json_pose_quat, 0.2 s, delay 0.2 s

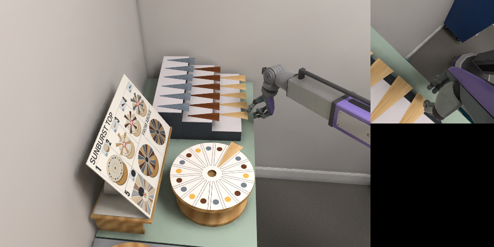R 526 -526 77, 71 4 -71, -70 -9 -71, 24, tips 15 28 122, 24 67 123, 6 67 123, -8 31 78, -18 32 71. Base. Camera 633 624 1109, 12 -71 -69, -99 -13 -4
{"arm": {"position": [0.526, -0.526, 0.077], "rotation": [0.272, -0.686, 0.619, -0.268], "gripper": 0.024, "thumb": [0.015, 0.028, 0.122], "index": [0.024, 0.067, 0.123], "middle": [0.006, 0.067, 0.123], "ring": [-0.008, 0.031, 0.078], "little": [-0.018, 0.032, 0.071]}, "base": [0.000, 0.000, 0.000]}

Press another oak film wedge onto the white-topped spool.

{"arm": {"position": [0.545, -0.524, 0.065], "rotation": [0.269, -0.684, 0.621, -0.273], "gripper": 0.019, "thumb": [0.015, 0.032, 0.121], "index": [0.023, 0.064, 0.122], "middle": [0.006, 0.065, 0.122], "ring": [-0.008, 0.030, 0.077], "little": [-0.017, 0.032, 0.070]}}
